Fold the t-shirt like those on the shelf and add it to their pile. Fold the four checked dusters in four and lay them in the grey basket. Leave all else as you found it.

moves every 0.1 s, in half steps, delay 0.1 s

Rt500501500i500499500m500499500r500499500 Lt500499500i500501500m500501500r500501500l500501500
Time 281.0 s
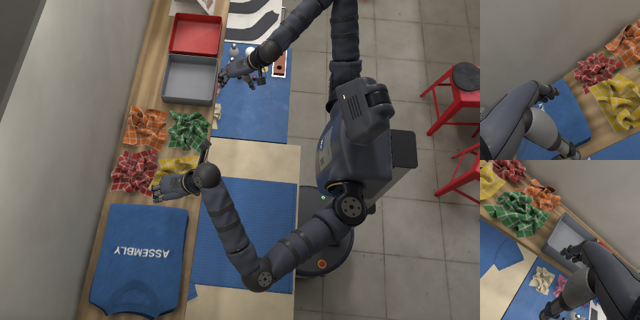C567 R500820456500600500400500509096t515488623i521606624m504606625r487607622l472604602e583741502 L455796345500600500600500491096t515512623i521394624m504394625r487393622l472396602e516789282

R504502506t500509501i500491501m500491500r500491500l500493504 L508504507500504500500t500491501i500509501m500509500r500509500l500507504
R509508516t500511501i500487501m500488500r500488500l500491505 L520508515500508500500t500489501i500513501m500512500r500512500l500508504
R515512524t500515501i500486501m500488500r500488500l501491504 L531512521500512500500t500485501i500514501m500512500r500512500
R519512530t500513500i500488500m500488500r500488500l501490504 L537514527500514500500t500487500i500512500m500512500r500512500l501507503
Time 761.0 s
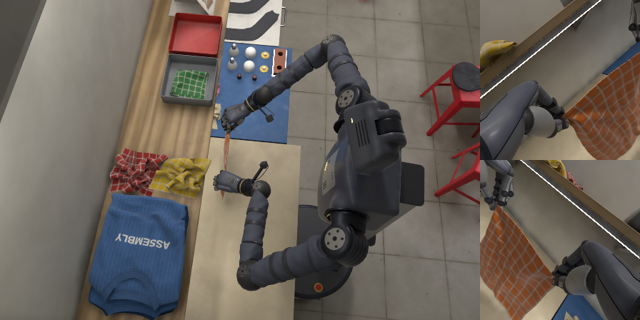C567 R492882442468593479414463465000t514542625i521552626m504548626r488547621l472549610e589807491 L486882386468593520586537466000t513463626i519451625m505453625r487453622l473451609e513834288

hold
hold
hold
hold
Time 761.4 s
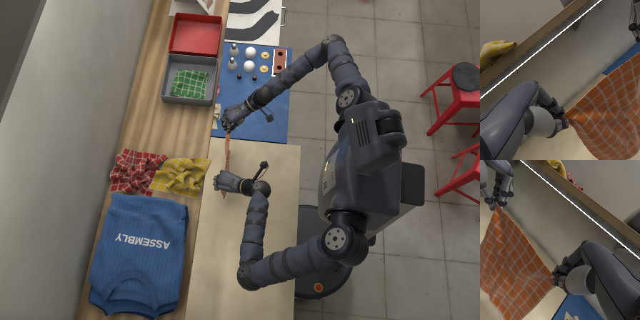C567 R492882442468593479414463465000t514542625i521552626m504548626r488547621l472549610e589807491 L486882386468593520586537466000t513463626i519451625m505453625r487453622l473451609e513834288

hold
hold
hold
hold
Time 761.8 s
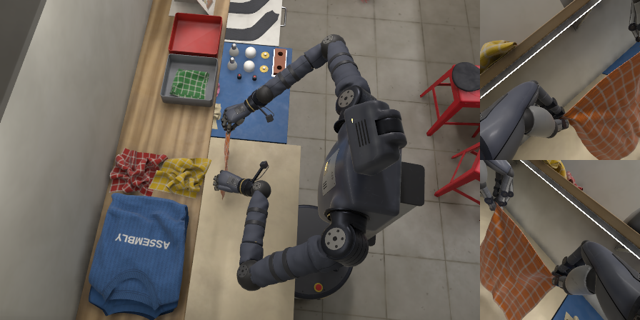C567 R492882442468593479414463465000t514542625i521552626m504548626r488547621l472549610e589807491 L486882386468593520586537466000t513463626i519451625m505453625r487453622l473451609e513834288

hold
hold
hold
hold
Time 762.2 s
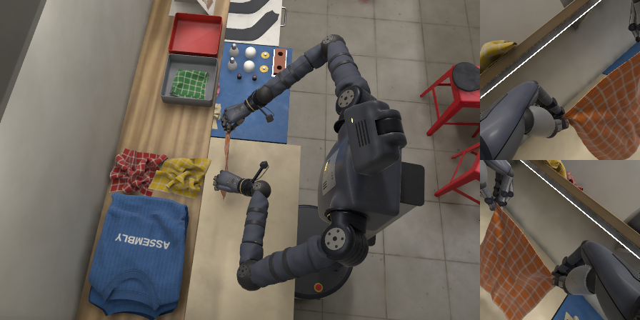C567 R492882442468593479414463465000t514542625i521552626m504548626r488547621l472549610e589807491 L486882386468593520586537466000t513463626i519451625m505453625r487453622l473451609e513834288

hold
hold
hold
hold
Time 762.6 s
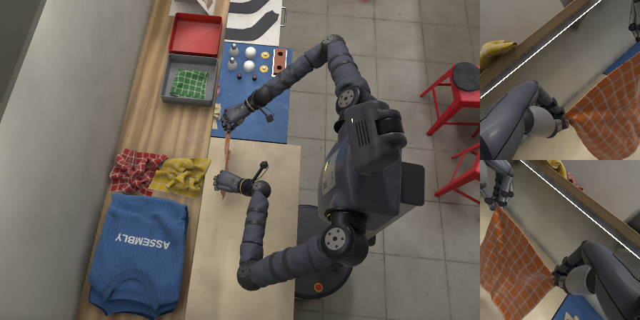C567 R492882442468593479414463465000t514542625i521552626m504548626r488547621l472549610e589807491 L486882386468593520586537466000t513463626i519451625m505453625r487453622l473451609e513834288

hold
hold
hold
hold
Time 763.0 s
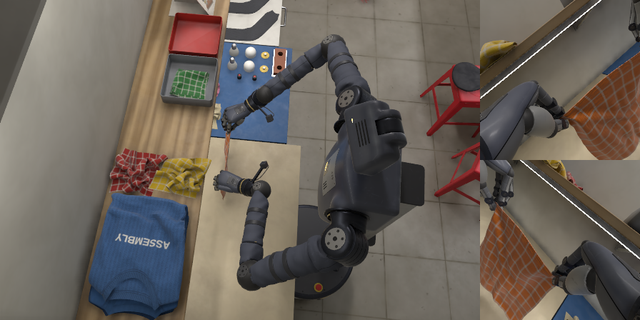C567 R492882442468593479414463465000t514542625i521552626m504548626r488547621l472549610e589807491 L486882386468593520586537466000t513463626i519451625m505453625r487453622l473451609e513834288

hold
hold
hold
hold
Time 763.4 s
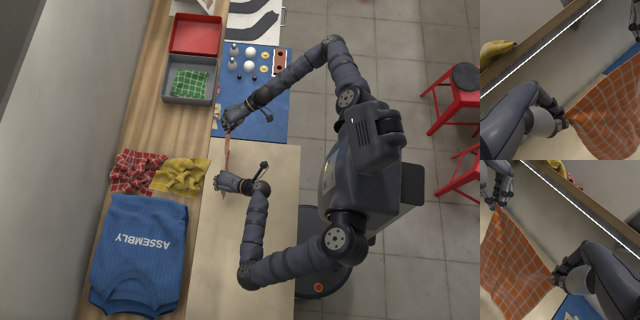C567 R492882442468593479414463465000t514542625i521552626m504548626r488547621l472549610e589807491 L486882386468593520586537466000t513463626i519451625m505453625r487453622l473451609e513834288

hold
R504506499 L505506498
R508512501 L510512497
R513516500 L512516496
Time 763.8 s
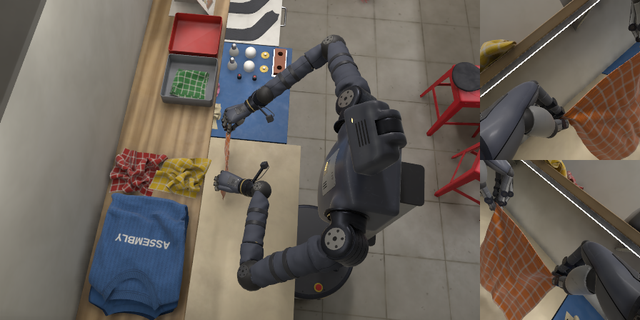C567 R493883442469593479414463465000t514542625i521552626m504548626r488547621l472549610e590807491 L486883385468593520586537466000t513463626i519451625m505453625r487453622l473451609e514834288

R516516501 L514516496e504504499
R521516501 L520516496e504506499
R524514498501502503500 L525512496501500503500e509510499
R528512497501502504500 L529512495
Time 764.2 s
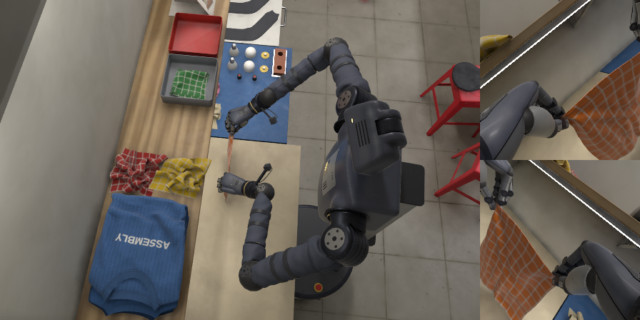C567 R496887442468593479414463465000t514542625i521552626m504548626r488547621l472549610e593810490 L490887385468592520586538466000t513463626i519451625m505453625r487453622l473451609e515836288

R535512497501502504500 L534512495499500504500
R537512498501502504500 L537514496499500504500
R537516496501502504500 L535516495501500504500
R535520497499502504500 L535520495501498504500
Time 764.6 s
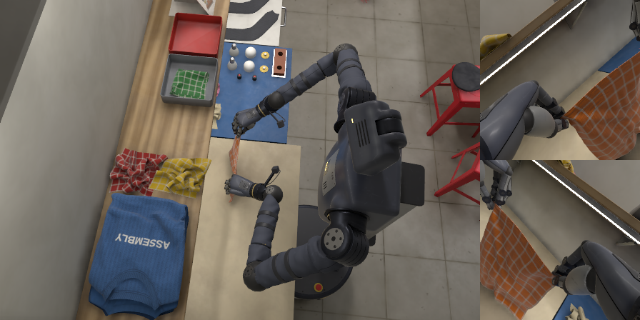C567 R504890441465591480415460466000t514542625i521552626m504548626r488547621l472549610e603815488 L497890384465592520585540466000t513463626i519451625m505453625r487453622l473451609e518839288

R535524497499502504500 L535524495501498504500e517516506
R535530497501502504500 L534530495501500504500
R535534497501502504500 L535534497501500504500
R535536497500502506500 L537536496501500504500
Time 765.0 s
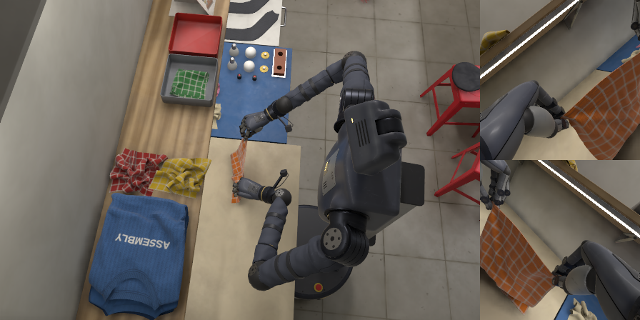C567 R512896440462590481416457468000t514542625i521552626m504548626r488547621l472549610e612821484 L505895383462590520584543467000t513463626i519451625m505453625r487453622l473451609e522843289

R537538496500502506500 L538536494501500504500
R540540495501502504500 L538540494498498506500
R541542497501502504500 L540542495498498506500e526522515
R541544497501502504500 L542544495501500504500e526520515
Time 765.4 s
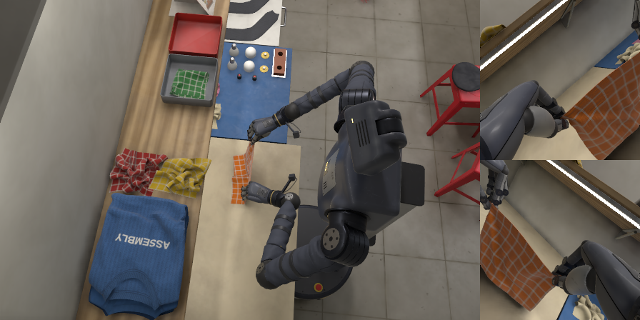C567 R520904439457589481417454469000t514542625i521552626m504548626r488547621l472549610e621827477 L513904382458589519582546468000t513463626i519451625m505453624r487453622l473451609e529849290

R542546495501502504500 L542548495501498504500e531522515
R542548495501504504500 L542550495501498504500
R542550495501502504500 L542548493498500506500
R542548495501502504500 L542546493499500504500
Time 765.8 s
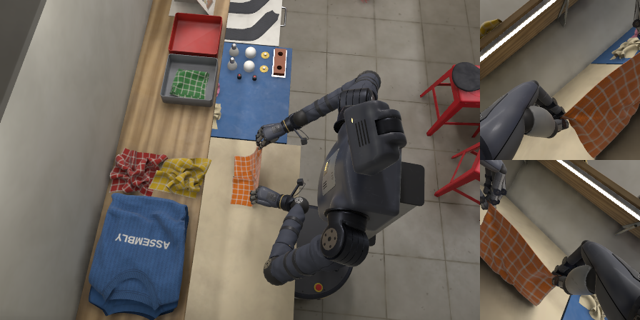C567 R529914438454587483418451471000t514542625i521552626m504548626r488547621l472549610e628832470 L522914381454587519581549468000t513463626i519451625m505453624r487453622l473451609e536854294

R542546495501502504500 L542546495501498504500
R542546495498502506500 L544548496502500505500
R544546496498502506500 L544548494502500505500e537516521
R544546496499504504500 L542546493e537514523
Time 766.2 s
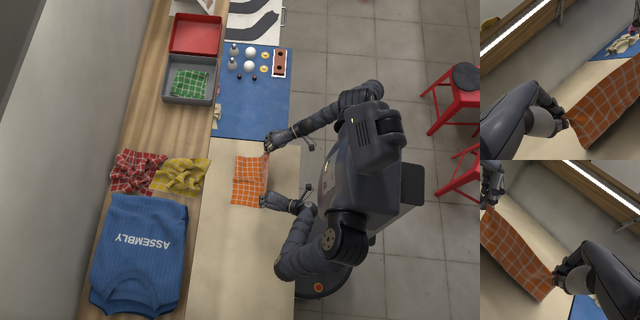C567 R538925437450585483420447472000t514542625i521552626m504548626r488547621l472549610e631837463 L532925380451585519579553469000t513463626i519451625m505453624r487453622l473451609e545858297

R542546495499504504500 L542544493501500504500e541512522
R535538495499502504500 L536538493501500504500
R527528496499502504500 L527528496501500503500
R515516499 L513516498
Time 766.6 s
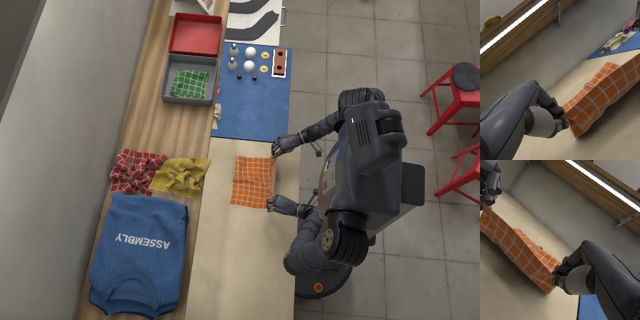C567 R547934436447583483421444474000t514542625i521552626m504548626r488547621l472549610e633841456 L540934379448583520577556470000t513463626i519451625m505453624r487453622l473451609e554861303

hold
L501500498
hold
R497496501 L498498499
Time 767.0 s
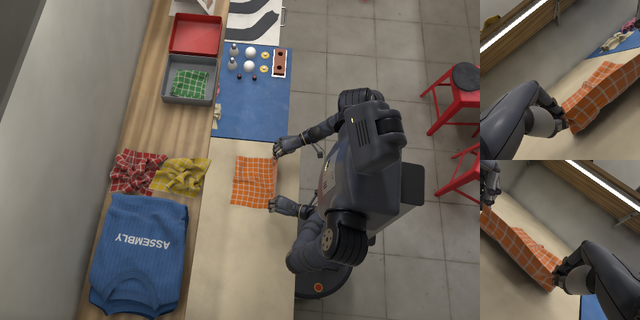C567 R548935436447583483421444475000t514542625i521552626m504548626r488547621l472549610e633842454 L541935379448583520577556470000t513463626i519451625m505453624r487453622l473451609e556862304

R495482502501500498500 L494482500
R489464502501498496500 L487464500499500497500
R483448501501498496500 L483450501499500496500
R480440502502498494500 L478442501499500496500e458488473
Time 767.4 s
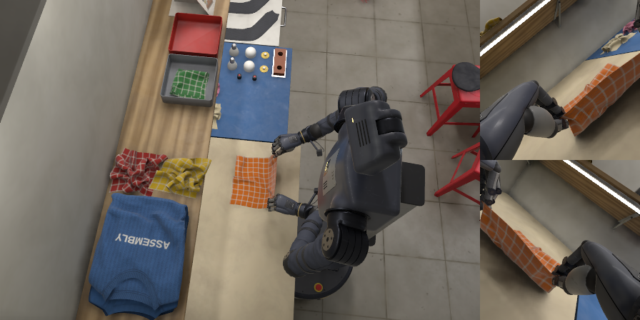C567 R546930436448584483420446474000t514542625i521552626m504548626r488547621l472549610e634840457 L539929379449584520578555469000t513463626i519451625m505453624r487453622l473451609e553861301

R478434503502496494500 L478434503498500495500e455484476
R475430504501496496500 L478430503498500495500e460482476
R476430502501498496500 L476430502498500495500e465482478
R478434501502498494500 L476434502498500495500e469484481
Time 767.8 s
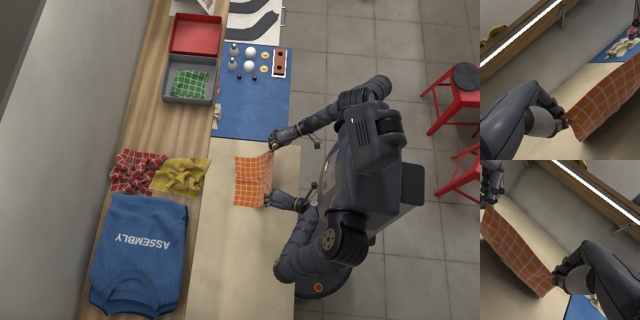C567 R541915437452586483419449472000t514542625i521552626m504548626r488547621l472549610e637831464 L535915380453586518580551469000t513463626i519451625m505453624r487453622l473451609e545858296

R482440502502496494500 L480442502499500496500e472486484
R482448502 L483450501499500496500
R487464502501498498500 L487464500
R493478502 L494478500
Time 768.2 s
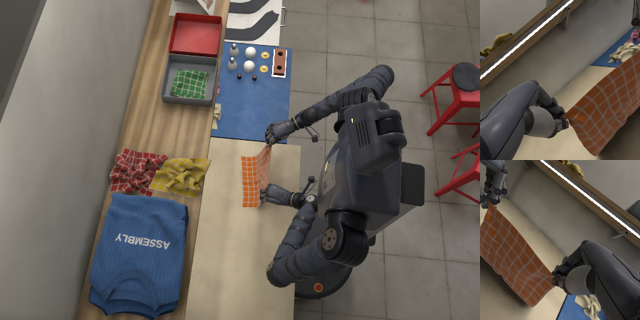C567 R537903437455588483418452470000t514542625i521552626m504548626r488547621l472549610e637824470 L531903380456588517582547468000t513463626i519451625m505453624r487453622l473451609e538855292

R499496502 L498496499
R506516500 L504514499
R511534499501502503500 L511534499501500503500
R513546500501504504500 L516548497e518510510
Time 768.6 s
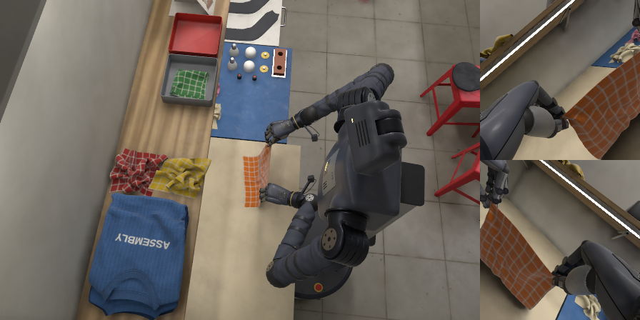C567 R537904437456588483417453469000t514542625i521552626m504548626r488547621l472549610e637823471 L531903380456588517582548468000t513463626i519451625m505453624r487453622l473451609e538854292

R518558498499502504500 L518558496502500505500e521512513
R520564498498502506500 L520566496502500505500e528514518
R520568498498504506500 L522570497502500505500
R520570498499504504500 L522570497502500505500
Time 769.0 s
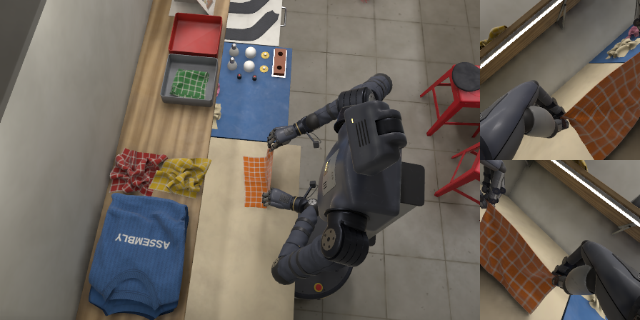C567 R541917437452586484419449472000t514542625i521552626m504548626r488547621l472549610e637830465 L534916380453586518580551469000t513463626i519451625m505453624r487453622l473451609e543857295

R520564498499502504500 L520568496
R518558498499502504500 L520560498501502503500
R513548498499502504500 L516548497501500503500
R511534499 L511538498501500503500e518506521
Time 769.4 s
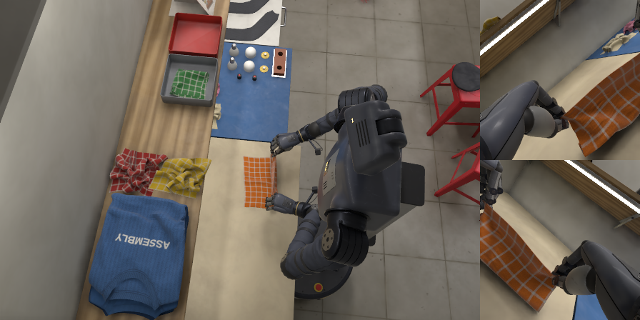C567 R545930436449584484420446474000t514542625i521552626m504548626r488547621l472549610e634839458 L538930379450584520579554469000t513463626i519451625m505453624r487453622l473451609e551860300

R506518500 L506520500
R502506501 L503506499
hold
hold
R496492501501502496500 L498494499499500496500
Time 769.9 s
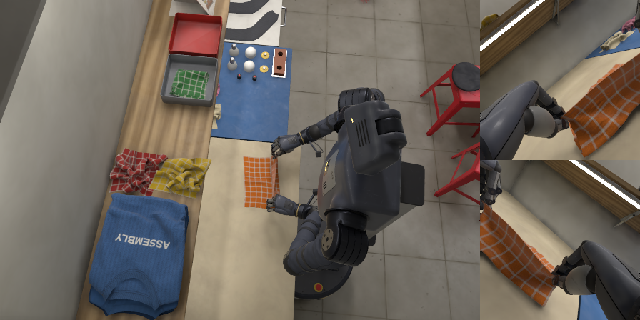C567 R546934436448584484420446474000t514542625i521552626m504548626r488547621l472549610e633842456 L539934379449584520578554469000t513463626i519451625m505453624r487453622l473451609e554861302

R491486501503502492500 L494488500496500492500
R489482501504502489500 L490482499495500490500
R487480502505504487500 L487480500496500488500
R485478501505504485500 L487478502494500485500
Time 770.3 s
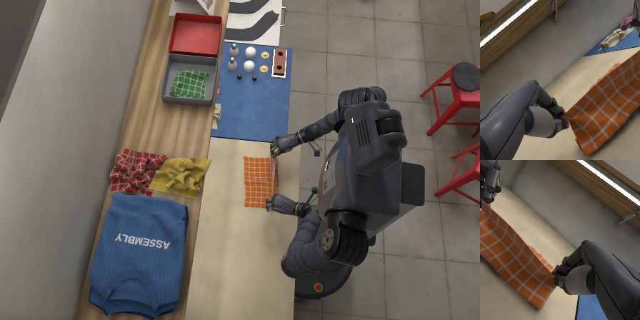C567 R545931436453587486417451475000t514542625i521552626m504548626r488547621l472549610e634840457 L538931379454587518581550468000t513463626i519451625m505453624r487453622l473451609e551860300

R484478499505502485500 L487478500493500483500
R483482501505502485500 L487482500495500484500
R483484501504502482500 L485486499495500484500
R481486500504500482500 L485488501493500483500
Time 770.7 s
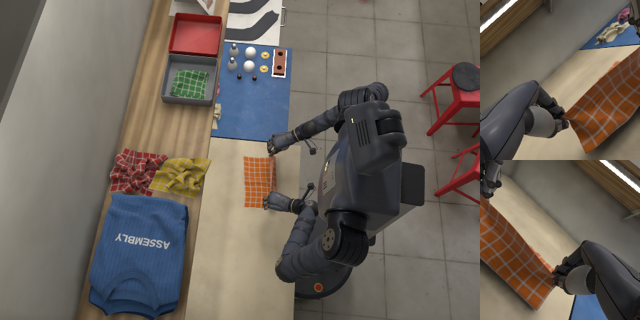C567 R541927436463592490411462475000t514542625i521552626m504548626r488547621l472549610e635837460 L536927379465592514586538466000t513463626i519451625m505453625r487453622l473451609e546858296

R478490501504500482500 L483490501493500483500
R477494500505500480500 L480492502496500482500e472486495
R474494502505498480500 L480494502496500482500
R474494502503498480500 L480494502494502479500
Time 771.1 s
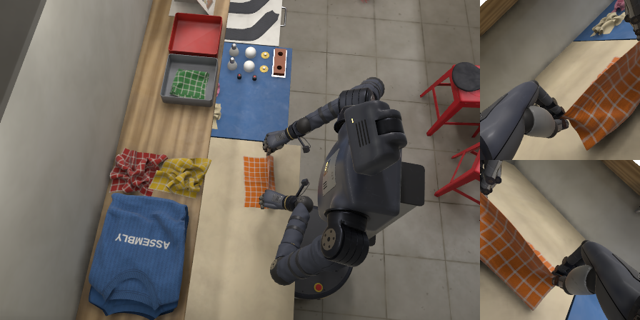C567 R537925437477597493406476474000t515543625i521552626m504548626r488547621l472549610e630835465 L533925379477597510590525465000t513463626i519451625m505453625r487453622l473451609e541856294

R474494502503500480500 L479494499494502479500
R473496499503500478500m501493496 L479496499494500479500
R473498499503500478500 L480498502494500479500
R474502502503500480500 L478502501496500480500
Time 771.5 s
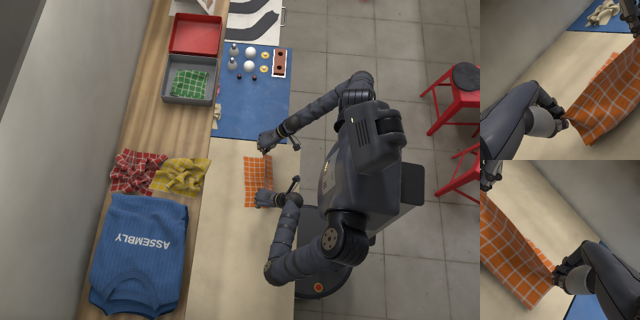C567 R532924437492600495404491474000t515543625i521552626m504548626r488547621l472549610e620834472 L529924380493600505593509464000t513463626i519450625m505453625r487453622l473451609e536853293

R474508502503500480500 L478508501496500480500
R474516502503500480500 L478516501496500480500e477488505
R472520501503500480500 L478520501496500480500e478488509
R474524502503500480500 L481524500496500482500e484490509
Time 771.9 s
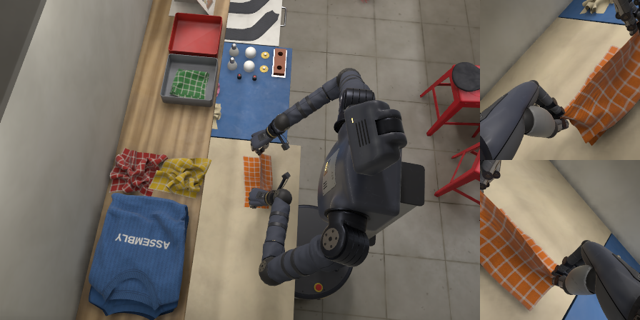C567 R527926437508600497404507474000t515543625i521552626m505548627r488547621l472549610e608835474 L525926380508600502593493463000t513463626i519450625m505453625r487453622l473451609e531851294

R476524502502500482500 L481524500496500482500
R478526501501500484500 L483526501496500482500
R478526501503500484500 L483526501497500484500
R479526499503500484500 L484528499496500486500
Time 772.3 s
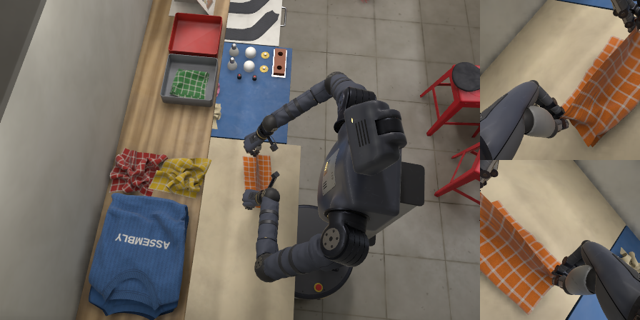C567 R522932438522597498406521474000t515543625i521552626m505548627r488547621l472549610e597839472 L521931380523597499591478464000t513463626i519450625m505453625r487453622l473451609e528849296

R481526500503500484500 L485528499496498486500
R483524501502500488500 L487524500496498488500
R487518500503500492500 L490518499497500490500
hold
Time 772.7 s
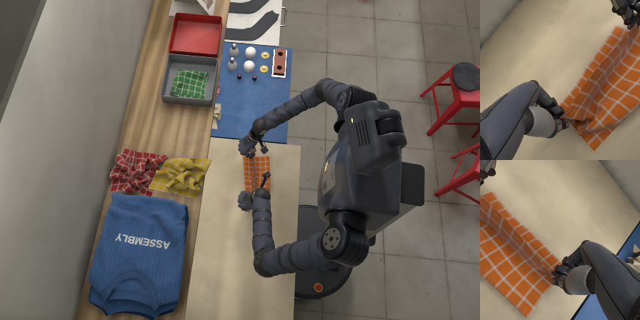C567 R518938438533594500409532475000t515543625i521552626m505549627r488547621l472549610e588843467 L519937380533594496588468466000t513463626i519450625m505452625r487453622l473451609e527848300

R499502502501500498500 L500502500
hold
R500500500
R500498500 L501498498
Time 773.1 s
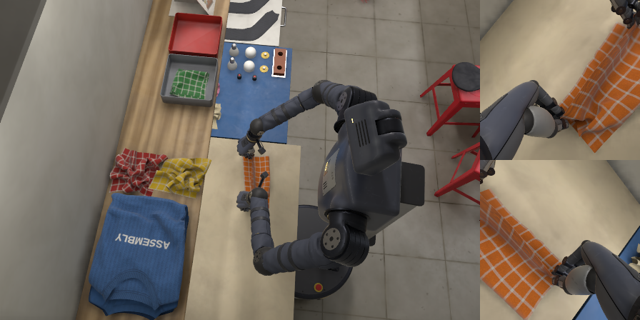C567 R518939438536593501410535475000t515543625i521552626m505549627r488547621l472549610e587844466 L518938380535594496587466466000t513463626i519450625m505452625r487453622l473451609e527848301

R507486498501500504500 L508486496501500504500
R517474499499500510500 L516474497503500510500
R523466500497500514500 L524464498502500511500e499498478
R528462499497500514500 L527460496504500514500e499498478
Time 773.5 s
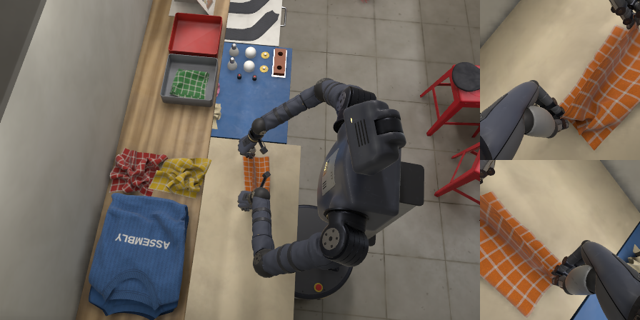C567 R519936437532595500408531475000t515543625i521552626m505548627r488547621l472549610e590842468 L519936380532595497589469465000t513463626i519450625m505452625r487453622l473451609e527848299

R528464499497500514500 L527460496504500514500
R528466499497500514500 L529464495504500514500
R533472496497498514500 L531468496504502514500
R537476498499498515500 L537472496502502513500
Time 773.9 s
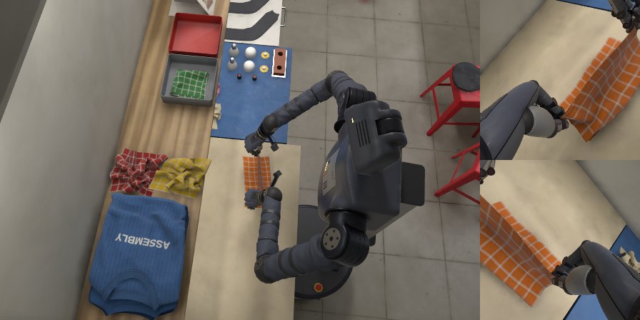C567 R525928437522598499406520474000t515543625i521552626m505548627r488547621l472549610e600837474 L525927380521598499591480465000t513463626i519450625m505453625r487453622l473451609e528849294

R539480496499500515500 L539476496502500513500
R541482497499500515500 L542480495502500513500
R539486498499500515500 L539484496501500515500e515510501
R535492497497500514500 L535490497502500513500
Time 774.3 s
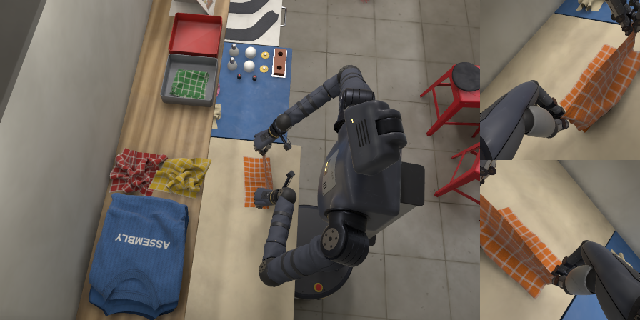C567 R533923436510599498404510474000t515543625i521552626m505548626r488547621l472549610e612832476 L533921379511599501593491464000t513463626i519450625m505453625r487453622l473451609e532851292

R530500498498500512500 L530498498502500511500
R528504499500500513500 L527506496502500511500
R523508500500500513500 L525512496502500513500
R522510499498500512500 L522516497502500511500
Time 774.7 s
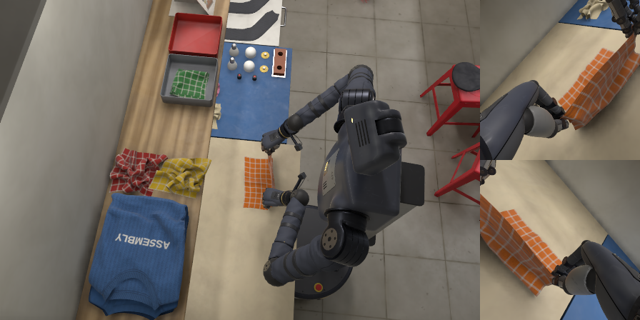C567 R539923436500600497404499474000t515543625i521552626m505548626r488547621l472549610e622830474 L540921378501600503593500464000t513463626i519450625m505453625r487453622l473451609e536854293

R519510500499500510500 L520514498503500510500
R515508501500500506500 L513512498502502507500
R506504500 L506506500
L502502501501500503500
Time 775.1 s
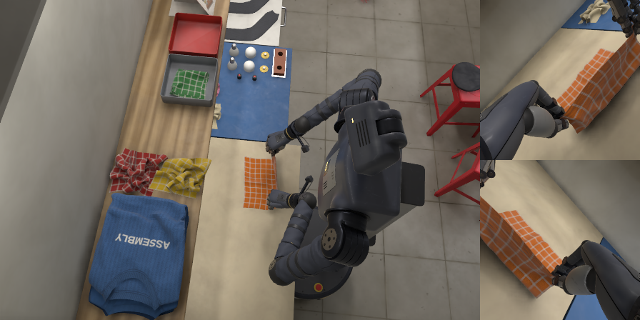C567 R543924435493600496404492474000t515543625i521552626m505548626r488547621l472549610e628831471 L544924378493600505593508463000t513463626i519450625m505453625r487453622l473451609e541856294

R500500500
L501500498
hold
R500500500
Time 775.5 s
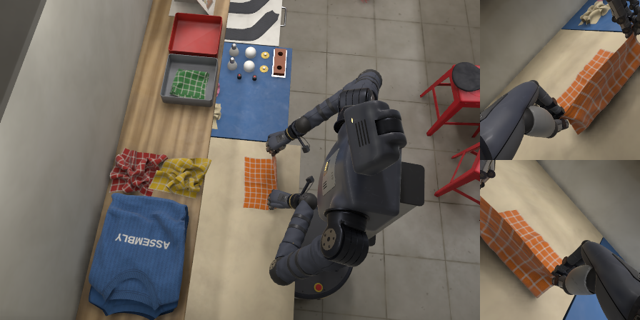C567 R543925435493600497404492474000t515543625i521552626m505548626r488547621l472549610e629831470 L544924378492600505593509463000t513463626i519450625m505453625r487453622l473451609e541856294

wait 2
L498500499
R498504499 L496506499499500497500
R496508501499500496500 L492512497498500495500
R494512500500500494500 L490514499498500493500
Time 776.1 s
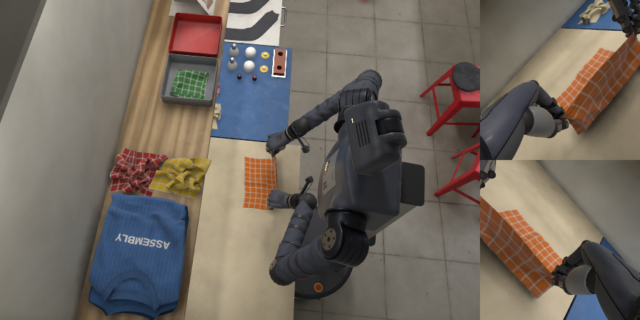C567 R543925435493600496404492474000t515543625i521552626m505548626r488547621l472549610e628831470 L543925378493600504593508463000t513463626i519450625m505453625r487453622l473451609e541856294

R492514499501500492500 L487516500499500491500e487494500
R490514499501500492500 L485516499499500491500e485492501
R487510500501498490500 L485514499499500491500
R485508499501500490500 L483510501499500489500
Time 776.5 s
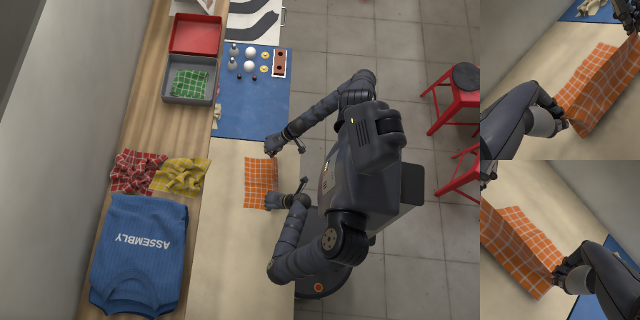C567 R542928435499600497404499474000t515543625i521552626m505548626r488547621l472549610e623833472 L541928378500600503593501463000t513463626i519450625m505453625r487453622l473451609e539855294

R482508502501500490500 L478508501499500489500
R477506500500500487500 L472506501498500489500
R470504502500500487500 L468506502498500487500
R467506504501500485500e446504511 L465506503498500487500
